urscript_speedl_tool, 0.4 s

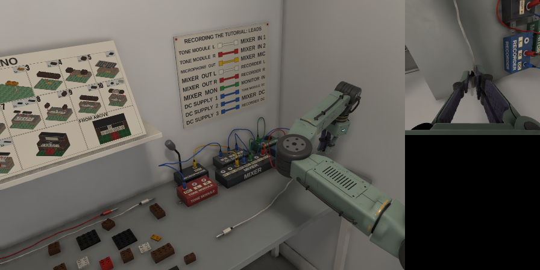R 437 584 1018, -11 97 22, -33 -25 91, 13. Base. Camera 706, -3 43 90, 100 8 0

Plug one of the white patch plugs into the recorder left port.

speedl(in_tool([0.024, 0.153, -0.011, -0.87, 0.43, 0.85]), a=5)
rq_move(239)
set_base([0.000, 0.000, 0.000])
